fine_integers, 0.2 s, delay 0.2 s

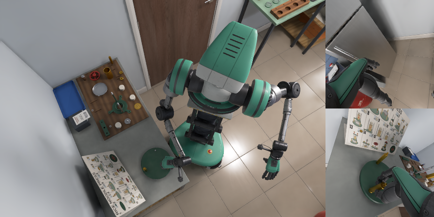R 433 -144 80, 0 -1 -100, 26 -97 1, 13, tips 14 34 124, 24 60 125, 7 63 124, -11 43 56, -22 42 51. L 234 441 119, -1 0 -100, -98 -17 1, 96, tips 15 12 123, 21 -106 124, 4 -106 125, -13 -107 122, -28 -104 102. Base. Camera 619 -23 1609, -35 -18 -92, -35 94 -5
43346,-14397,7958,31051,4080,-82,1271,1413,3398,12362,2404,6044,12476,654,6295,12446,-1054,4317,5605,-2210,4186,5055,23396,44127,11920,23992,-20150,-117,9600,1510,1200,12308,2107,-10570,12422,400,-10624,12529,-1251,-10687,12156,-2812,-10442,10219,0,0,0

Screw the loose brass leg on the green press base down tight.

43428,-14754,7983,30285,7924,-112,1520,1423,3202,12398,2402,6146,12476,654,6393,12446,-1075,4342,5599,-2157,4145,5088,23421,44083,11938,23993,-20153,-126,9600,1510,1201,12308,2107,-10570,12422,400,-10624,12529,-1251,-10687,12156,-2812,-10442,10219,-2,2,-2
